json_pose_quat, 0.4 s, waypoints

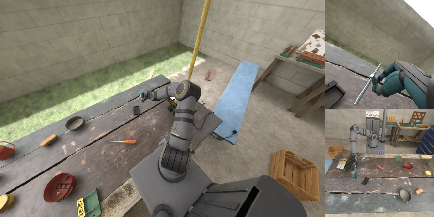R 607 -163 902, 38 18 -91, 90 -30 32, 1, tips 11 28 104, 13 46 106, 5 37 53. Base. Head -38 52. Camera -1 111 1559, 49 -39 -78, -62 -78 0
{"arm": {"position": [0.607, -0.163, 0.902], "rotation": [0.045, 0.777, 0.591, 0.211], "gripper": 0.001, "thumb": [0.011, 0.028, 0.104], "index": [0.013, 0.046, 0.106], "middle": [0.005, 0.037, 0.053]}, "base": [0.000, 0.000, 0.000], "head": [-0.669, 0.899]}

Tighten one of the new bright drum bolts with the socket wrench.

{"arm": {"position": [0.597, -0.167, 0.892], "rotation": [0.009, 0.834, 0.454, 0.313], "gripper": 0.000, "thumb": [0.014, 0.042, 0.100], "index": [0.015, 0.032, 0.100], "middle": [0.005, 0.037, 0.054]}, "head": [-0.653, 0.899]}
